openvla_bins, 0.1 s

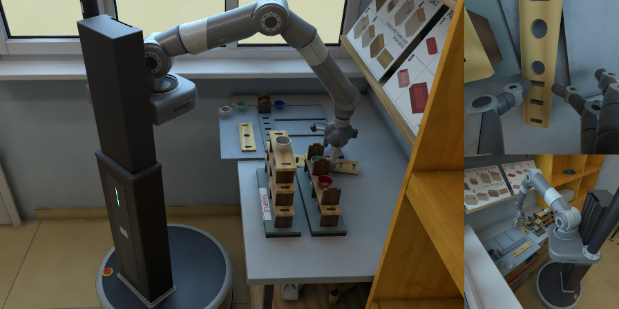R 377 21 1672, -3 76 65, 22 -63 75, 37, tips 0 -33 175, 30 96 175, 0 27 176, -30 106 172. Base. Camera 1015, 1 -82 -58

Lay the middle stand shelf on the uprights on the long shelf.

128 128 128 128 128 128 36 128 128 128 128 128 128 128 128 128 128 128 128 128 128 128
